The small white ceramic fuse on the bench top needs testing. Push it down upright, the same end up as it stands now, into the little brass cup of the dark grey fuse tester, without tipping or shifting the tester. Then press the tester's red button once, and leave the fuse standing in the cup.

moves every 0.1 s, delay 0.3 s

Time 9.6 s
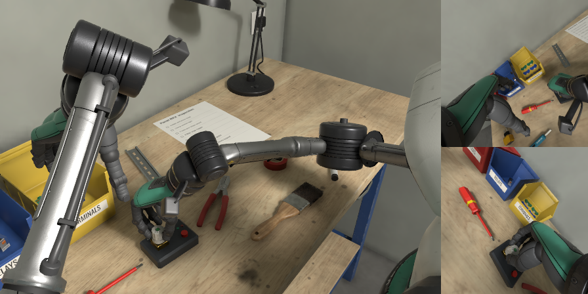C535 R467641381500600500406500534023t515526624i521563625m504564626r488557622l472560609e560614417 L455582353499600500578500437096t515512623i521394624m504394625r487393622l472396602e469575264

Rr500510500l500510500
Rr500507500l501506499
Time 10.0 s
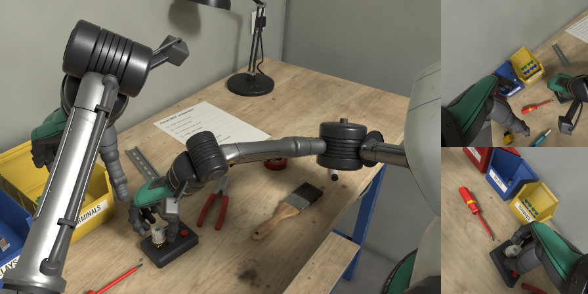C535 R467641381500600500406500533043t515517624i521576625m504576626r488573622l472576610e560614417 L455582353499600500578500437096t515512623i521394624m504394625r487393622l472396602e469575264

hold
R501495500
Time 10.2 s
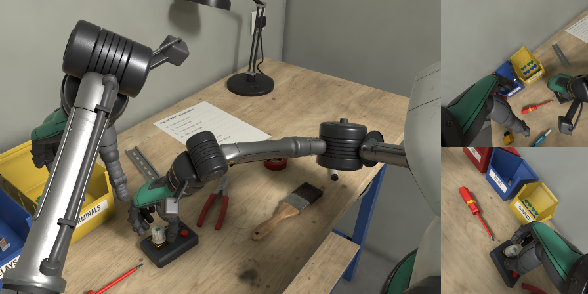C535 R467641381500600500406500533044t515517624i521576625m504576626r488577622l473579609e560614417 L455582353499600500578500437096t515512623i521394624m504394625r487393622l472396602e469575264

R501487500
R501478500
R503472499
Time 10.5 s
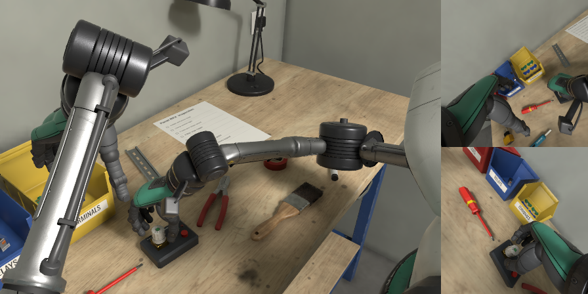C535 R467640381500600500406500534044t515517624i521576625m504576626r488577622l473579609e560614417 L455582353499600500578500437096t515512623i521394624m504394625r487393622l472396602e469575264

R511475501500500499500e500492503
R523484503499500496500
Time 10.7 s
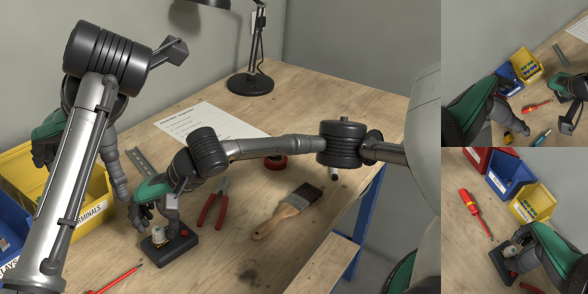C535 R467637381500600500406500534044t515517624i521576625m504576626r488577622l473579609e560614417 L455582353499600500578500437096t515512623i521394624m504394625r487393622l472396602e469575264

R533494506498500493500
R538498507498500493500 L501499500
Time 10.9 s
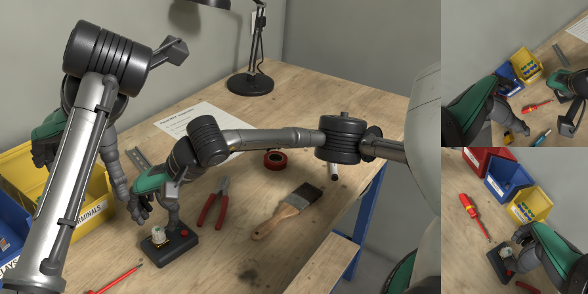C535 R469631381500600500406500533044t515517624i521576625m504576626r488577622l473579609e559610418 L455582353499600500578500437096t515512623i521394624m504394625r487393622l472396602e469575264

R539500507498500493500
R539500506497500493500
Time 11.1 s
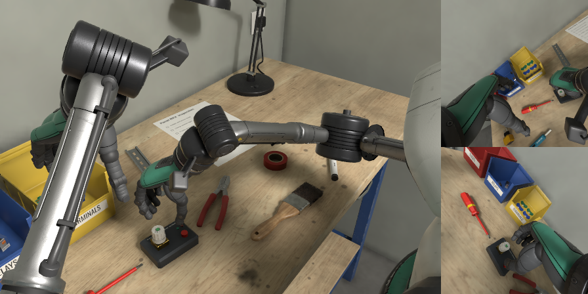C535 R475629382504600498406505534044t515517624i521576625m504576626r488577622l473579609e562610420 L455582353499600500578500437096t515512623i521394624m504394625r487393622l472396602e469575264

R534500506497500493500
R527501505498500494500
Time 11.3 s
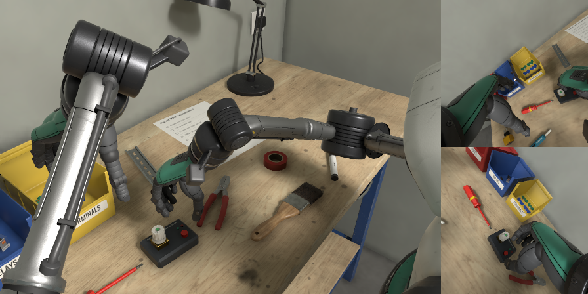C535 R483629383509600497406509533044t515517624i521576625m504576626r488577622l473579609e566611423 L455582353499600500578500437096t515512623i521394624m504394625r487393622l472396602e469575264

R516500503
R507500501
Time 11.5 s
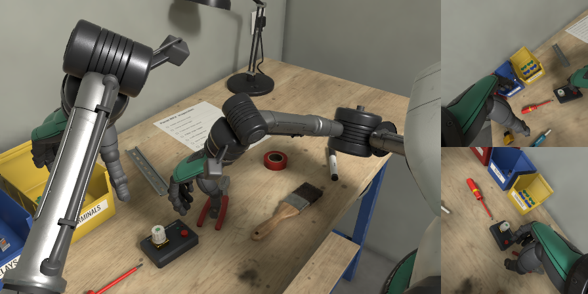C535 R491629384513599495407514533044t515517624i521576625m504576626r488577622l473579609e570611426 L455582353499600500578500437096t515512623i521394624m504394625r487393622l472396602e469575264

hold
hold
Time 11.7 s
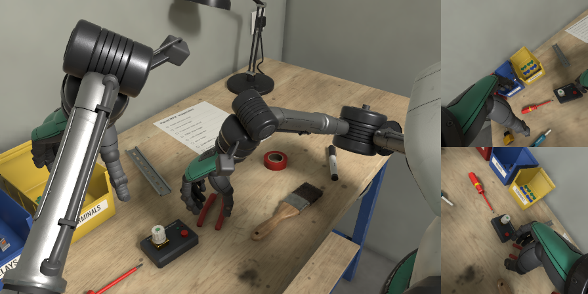C535 R494629385515599494407516533044t515517624i521576625m504576626r488577622l473579609e572612427 L455582353499600500578500437096t515512623i521394624m504394625r487393622l472396602e469575264

hold
Rt504502500i500504500m500501500
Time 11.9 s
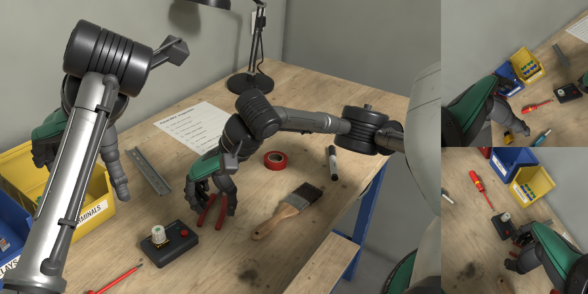C535 R495629385516599494407517533044t515517624i521576625m504576626r488577622l473579609e573612427 L455582353499600500578500437096t515512623i521394624m504394625r487393622l472396602e469575264

Rt529517498i501519499m500512502r500505500l499500500
Rt549539486i503540492m500534502r498524500l497508499
Rt547558469i505557476m500562487r497544494l492525492
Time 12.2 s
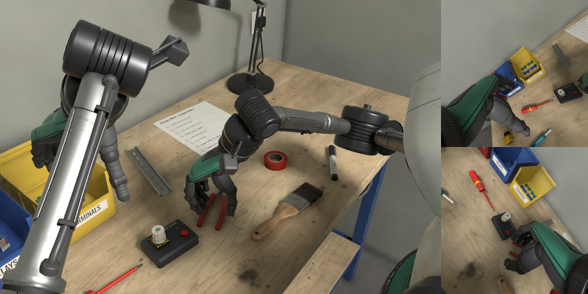C535 R495629385516599494407517533044t516517624i521577625m504576626r488577622l473579609e573612427 L455582353499600500578500437096t515512623i521394624m504394625r487393622l472396602e469575264

Rt519565456i504545474m501559477r496555480l490535483
Rt491552462i502522483m501534481r497541477l491533478
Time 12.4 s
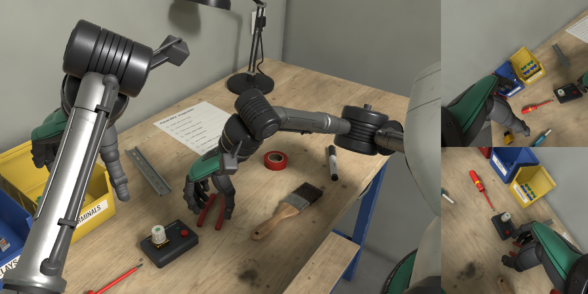C535 R495629385516599494407517533047t545532623i522597624m504591629r487585623l472581609e573612427 L455582353499600500578500437096t515512623i521394624m504394625r487393622l472396602e469575264

Rt484529478i501506494m500512490l495519485
Rt492510493i500500501m500501499
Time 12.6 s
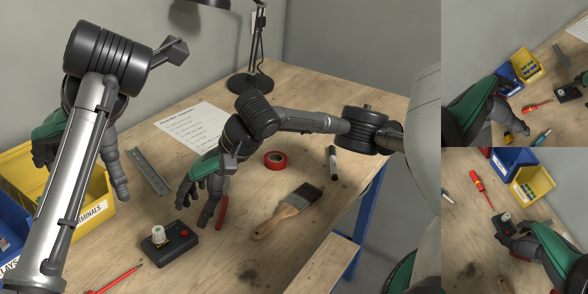C535 R495629385516599494407517533049t571563604i525628611m504627623r485611620l467596605e573612427 L455582353499600500578500437096t515512623i521394624m504394625r487393622l472396602e469575264

Rt496498505i501494506m500475515r500492507l500499500
Rt493489513i502486512m500421513r502451522l503476515
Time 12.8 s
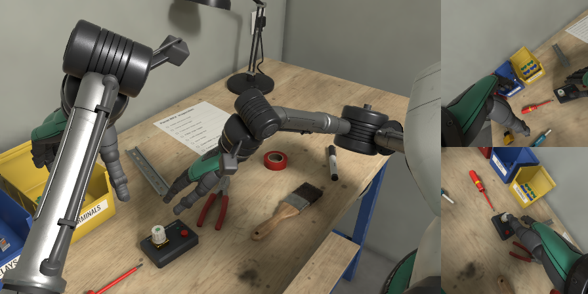C535 R495629385516599494407517533031t564597578i526640601m505647609r483639603l461618590e572612427 L455582353499600500578500437096t515512623i521394624m504394625r487393622l472396602e469575264

Rt484483517i502477516m501397474r506406500l511434511
Rt476482514i502482512m501425440r507410453l516421477
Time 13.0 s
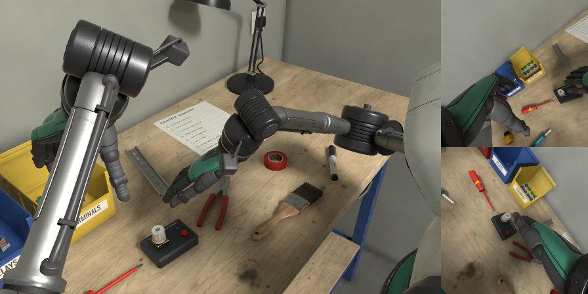C535 R495629385516599494407517533026t559602575i526640601m504647609r483642600l460622587e572612427 L455582353499600500578500437096t515512623i521394624m504394625r487393622l472396602e469575264

Rt479490507r505448442l512445454
Rt486495501i501496502l508481461
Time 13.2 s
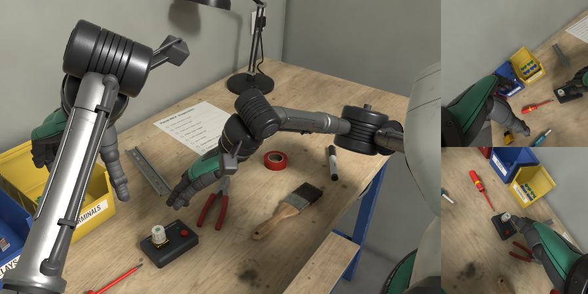C535 R495629385516599494407517533002t557594585i528631610m504591626r484610618l463607598e573612427 L455582353499600500578500437096t515512623i521394624m504394625r487393622l472396602e469575264

Rt493494495i500493503m500501493l503499485
Rt501493497r500501494l501501495
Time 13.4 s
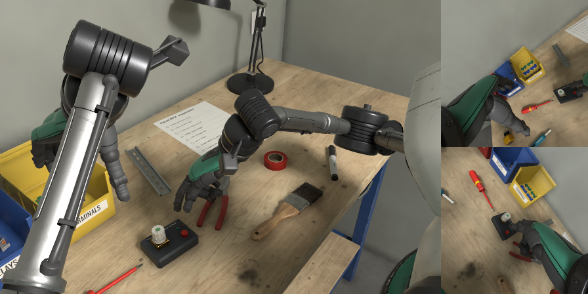C535 R495629385516599494407517533000t540585599i529617618m505539571r490537573l476538573e573612427 L455582353499600500578500437096t515512623i521394624m504394625r487393622l472396602e469575264

R500505500t500497499l500501496
R500515501t500497500
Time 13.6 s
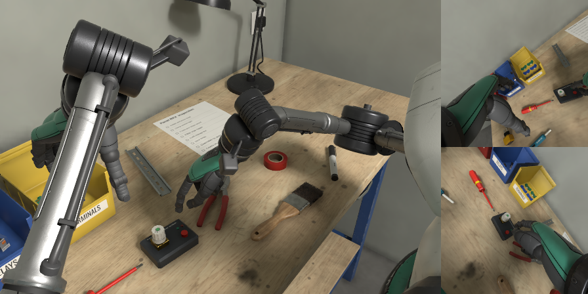C535 R495629385516599494407517533000t533582595i529614619m505540565r490536563l478536559e573612427 L455582353499600500578500437096t515512623i521394624m504394625r487393622l472396602e469575264

R500525501
R500530501
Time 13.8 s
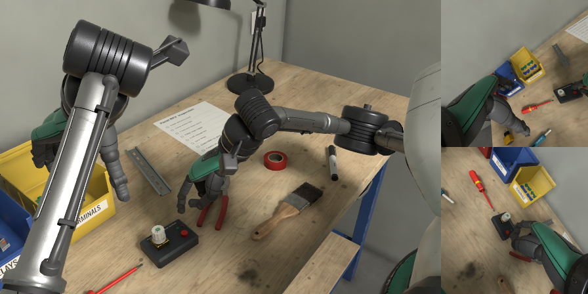C535 R495629385516599494407517533000t533580594i529611621m505540564r490537560l478537557e573612427 L455582353499600500578500437096t515512623i521394624m504394625r487393622l472396602e469575264

R500526501
R500518500
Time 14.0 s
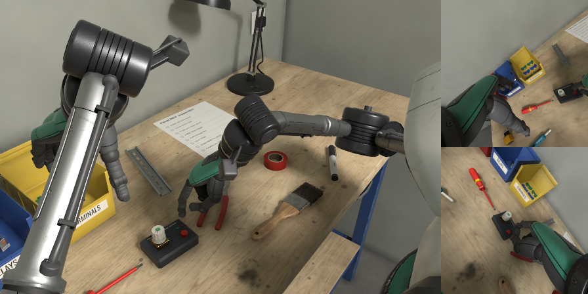C535 R495634385516599494407517533000t533578594i529610621m505540564r490537559l478537555e574614427 L455582353499600500578500437096t515512623i521394624m504394625r487393622l472396602e469575264

R500511500
R501509500
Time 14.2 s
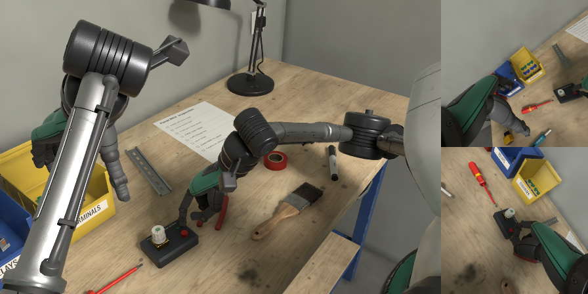C535 R495639386516598494407517533000t533578594i529610621m505540564r490537559l478537555e575615427 L455582353499600500578500437096t515512623i521394624m504394625r487393622l472396602e469575264

R501507500
R501505500500500499500
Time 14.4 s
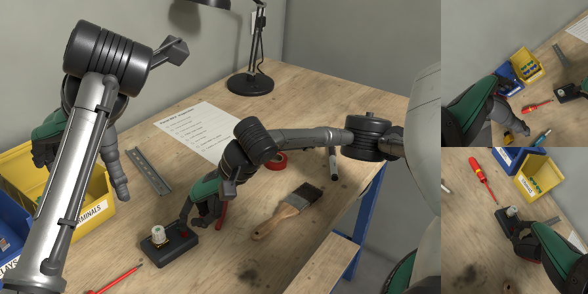C535 R495643386516599494407517533000t533578594i529610621m505540564r490537559l478537555e577617427 L455582353499600500578500437096t515512623i521394624m504394625r487393622l472396602e469575264

hold
Ri499499500
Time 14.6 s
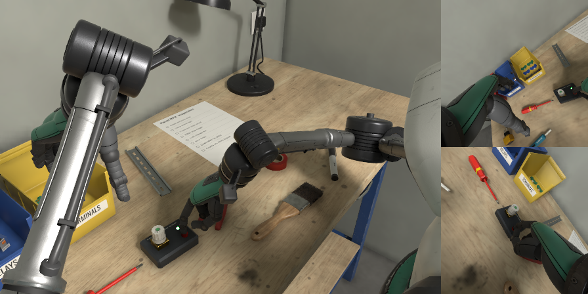C535 R495644385515599494407516533000t533578594i529610621m505540564r490537559l478537555e577618428 L455582353499600500578501437096t515512623i521394624m504394625r487393622l472396602e469575264

hold
R500498500
R500489500i500499501
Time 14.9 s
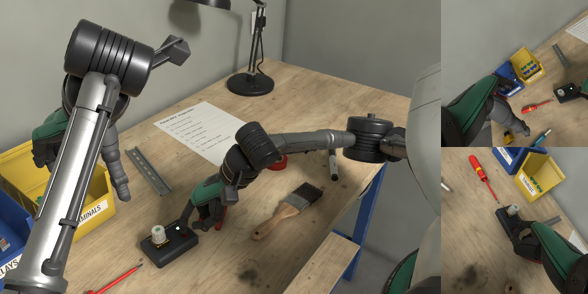C535 R495644385515599494407516533000t533578594i529610621m505540564r490537559l478537555e577618428 L455582353499600500578501437096t515512623i521394624m504394625r487393622l472396602e469575264

R500475500i500498501
R500461500i500499501
R503452502
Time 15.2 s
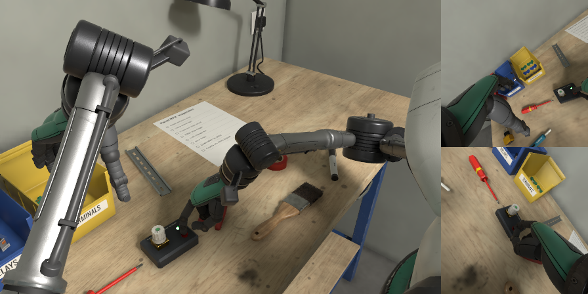C535 R495643385515599494407516533000t533578594i529611621m505540564r490537559l478537555e577617428 L455582353499600500578500437096t515512623i521394624m504394625r487393622l472396602e469575264

R508449507i500501500e498466507
R510456511e507460511
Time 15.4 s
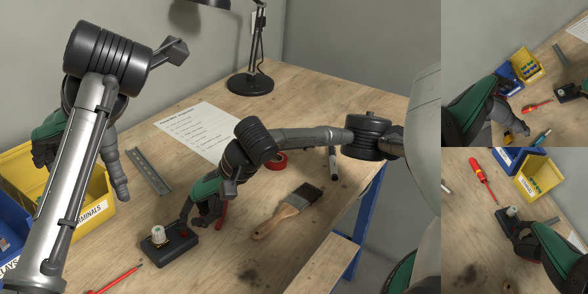C535 R495640386516599494407517533000t533578594i529610621m505540564r490537559l478537555e576616428 L455582353499600500578500437096t515512623i521394624m504394625r487393622l472396602e469575264

R510467512e510468510
R507481509e508484506
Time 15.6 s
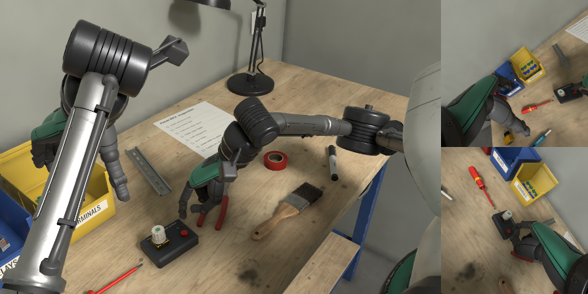C535 R496628386516598494407517533000t533578594i529609622m505540564r490537559l478537555e574607429 L455582353499600500578500437096t515512623i521394624m504394625r487393622l472396602e469575264

R504492504
hold
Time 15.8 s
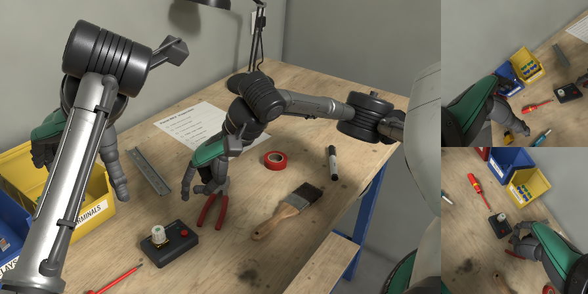C535 R498619389516598494407517533000t533578594i529610622m505540564r490537559l478537555e576600431 L455582353499600500578500437096t515512623i521394624m504394625r487393622l472396602e469575264

hold
hold
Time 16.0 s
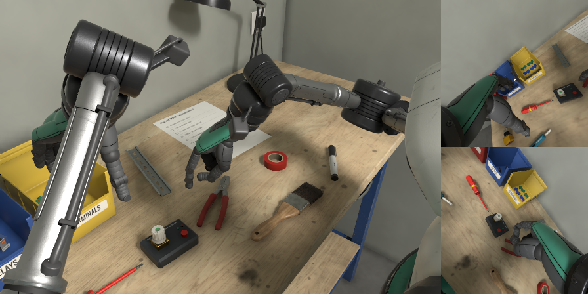C535 R499616390516598494407517533000t533578594i529610622m505540564r490537559l478537555e576599431 L455582353499600500578500437096t515512623i521394624m504394625r487393622l472396602e469575264

R500500500t499499503m500500501
Rt498485516i498499501m500498513r500498504l501500501
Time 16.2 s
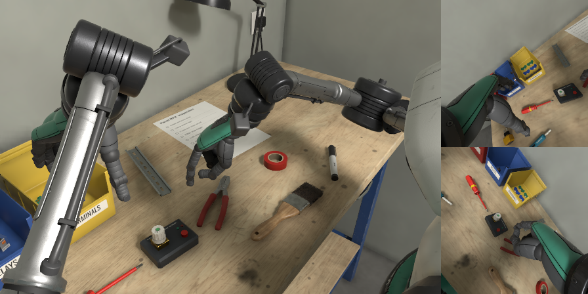C535 R499616390517598494407518533000t533578594i529610622m505540564r490537559l478537555e577599432 L455582353499600500578500437096t515512623i521394624m504394625r487393622l472396602e469575264

Rt493456530i495497502m500510541r499499528l502496514
Rt489430527i493496502m499541556r498527558l500505539
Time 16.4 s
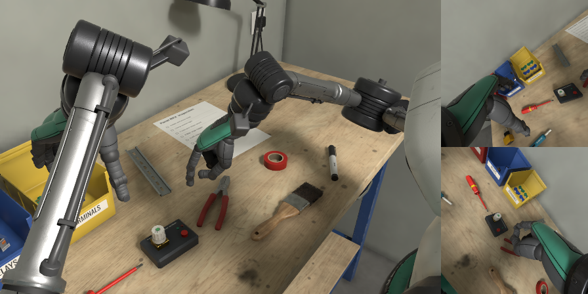C535 R499616390517598494407518533000t533577595i529610622m505540564r490537559l478537555e577599432 L455582353499600500578500437096t515512623i521394624m504394625r487393622l472396602e469575264

Rt487433514m499565545r497564556l495539551
Rt488450500i497498501m499555520r498564532l493571531
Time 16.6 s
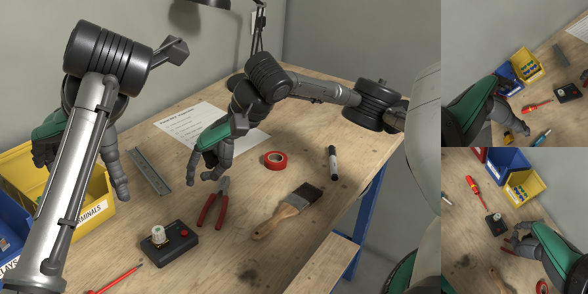C535 R499616390517598494407518533000t531562611i527609623m505538581r490534567l479536558e577599432 L455582353499600500578500437096t515512623i521394624m504394625r487393622l472396602e469575264

Rl496557509
Rt496488497m500510499r500516498l496530493
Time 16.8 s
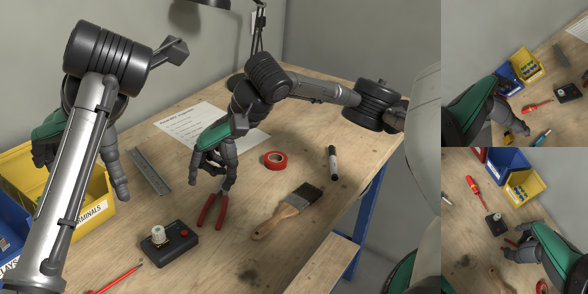C535 R499616390517598494407518533044t525525626i523607624m505562616r489546606l476535584e577599432 L455582353499600500578500437096t515512623i521394624m504394625r487393622l472396602e469575264

Rr500509498l499509495
Rr500506499
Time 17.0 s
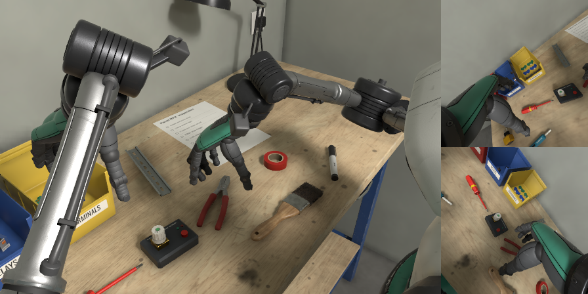C535 R499616390517598494407518533096t516492624i521606624m504602626r487598623l473595607e577599432 L455582353499600500578500437096t515512623i521394624m504394625r487393622l472396602e469575264

hold
Rl500501500
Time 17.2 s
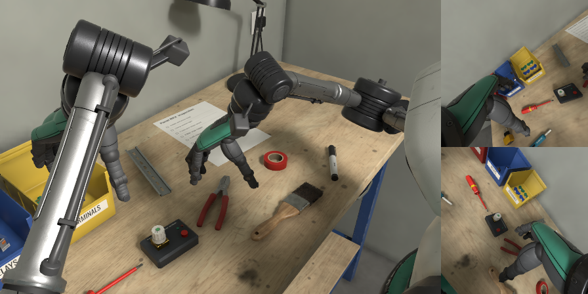C535 R499616390517598494407518533096t515488623i521606624m504605625r487602622l472601604e577599431 L455582353499600500578500437096t515512623i521394624m504394625r487393622l472396602e469575264

hold
hold
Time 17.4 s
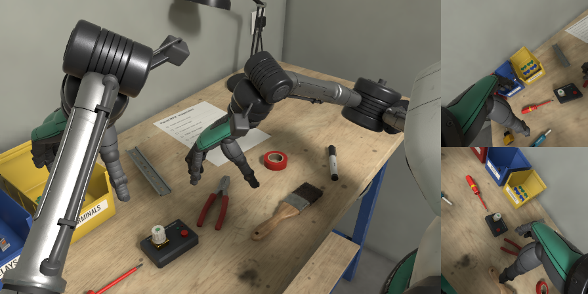C535 R499616390517598494407518533096t515487623i521606624m504606625r487607622l472604602e577599432 L455582353499600500578500437096t515512623i521394624m504394625r487393622l472396602e469575264

hold
hold
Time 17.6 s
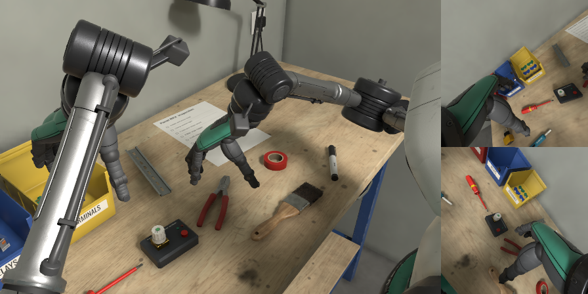C535 R499616390517598494407518533096t515487623i521606624m504606625r487607622l472605602e577599432 L455582353499600500578500437096t515512623i521394624m504394625r487393622l472396602e469575264

hold
hold
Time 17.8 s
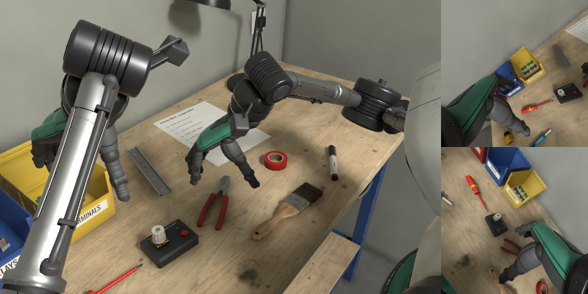C535 R499616390517598494407518533096t515487623i521606624m504606625r487607622l472605602e577599432 L455582353499600500578500437096t515512623i521394624m504394625r487393622l472396602e469575264

hold
hold
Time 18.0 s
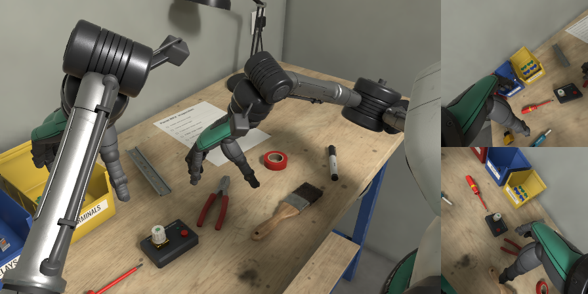C535 R499616390517598494407518533096t515487623i521606624m504606625r487607622l472605602e577599431 L455582353499600500578500437096t515512623i521394624m504394625r487393622l472396602e469575264

hold
hold
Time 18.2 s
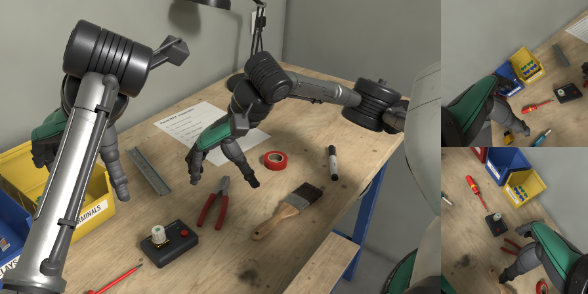C535 R499616390517598494407518533096t515487623i521606624m504606625r487607622l472605602e577599431 L455582353499600500578500437096t515512623i521394624m504394625r487393622l472396602e469575264

hold
hold
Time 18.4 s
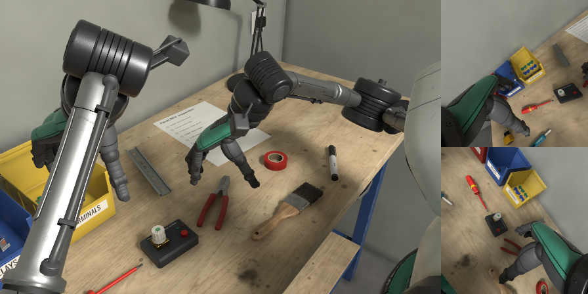C535 R499616390517598494407518533096t515487623i521606624m504606625r487607622l472605602e577599431 L455582353499600500578500437096t515512623i521394624m504394625r487393622l472396602e469575264

done
